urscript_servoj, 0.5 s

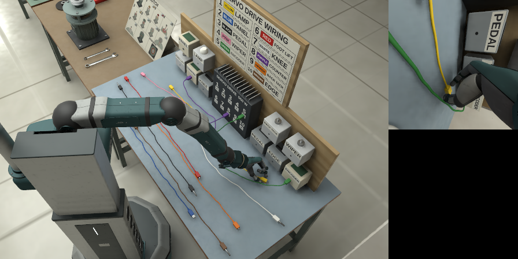R joints 91 81 70 -26 -63, 24 -720 816, -55 -49 -68, 70 -71 -6, 14, tips 15 26 124, 15 67 126, 7 43 74. Torso joints 766. Base. Camera -685 -372 2158, 59 -4 -80, -6 -100 0
servoj([1.5876, 1.4109, 1.2246, -0.4510, -1.1083])
rq_move(217)
set_thumb([0.015, 0.026, 0.124])
set_index([0.015, 0.067, 0.126])
set_middle([0.007, 0.043, 0.074])
set_torso([0.766])
set_base([0.000, 0.000, 0.0000])

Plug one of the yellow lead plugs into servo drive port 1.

servoj([1.5879, 1.4184, 1.2180, -0.4530, -1.1086])
rq_move(233)
set_thumb([0.015, 0.029, 0.125])
set_index([0.016, 0.061, 0.126])
set_base([0.000, 0.000, 0.0001])
